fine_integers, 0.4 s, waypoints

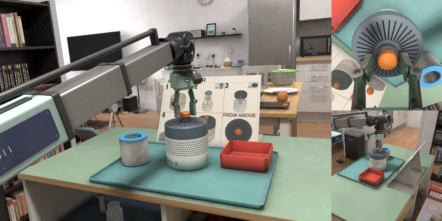R 844 -116 185, 0 0 -100, -80 60 0, 46. Camera -44 -493 405, 87 44 -21, 43 -90 -8
84431,-11637,18545,-14008,28085,-59,4641

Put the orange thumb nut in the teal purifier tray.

84448,-11627,18546,1745,31327,-35,4644
